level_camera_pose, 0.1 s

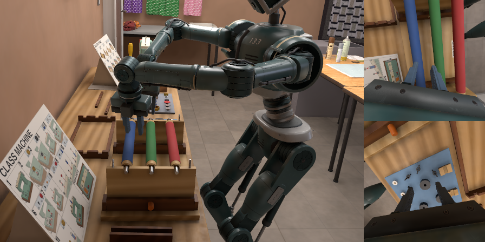R -126 533 1448, 1 100 0, -99 1 10, 56. L -124 449 1045, 7 97 25, 97 0 -26, 32. Base. Camera 651, 2 37 93, 100 -5 0
R469633612501600500401501510056 L469612511507597525597500474032 B500500500

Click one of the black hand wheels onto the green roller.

R470639619501600501400501507056
